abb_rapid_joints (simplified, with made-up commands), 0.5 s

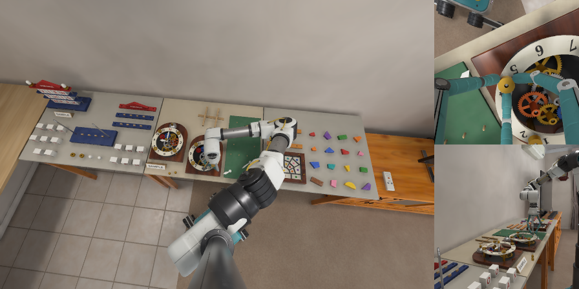R joints 31 64 -62 122 -125 80 -116, 301 -234 87, 0 0 -100, 99 -16 0, 23, tips 0 -18 199, 15 8 200, -16 9 199. Torso joints 508. Base. Head -39 67. Camera 20 -46 1229, 30 -24 -92, -62 -78 0
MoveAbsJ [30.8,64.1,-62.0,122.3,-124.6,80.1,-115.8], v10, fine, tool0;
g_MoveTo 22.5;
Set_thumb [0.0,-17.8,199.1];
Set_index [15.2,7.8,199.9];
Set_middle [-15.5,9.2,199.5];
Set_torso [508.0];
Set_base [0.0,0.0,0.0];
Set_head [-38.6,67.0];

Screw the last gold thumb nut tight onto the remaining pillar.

MoveAbsJ [23.9,62.7,-53.8,122.4,-125.8,82.8,-59.1], v80, fine, tool0;
g_MoveTo 4.7;
Set_thumb [0.0,-5.0,194.9];
Set_index [-4.6,-1.7,191.9];
Set_middle [2.0,-1.9,192.5];
Set_base [0.1,0.0,0.0];
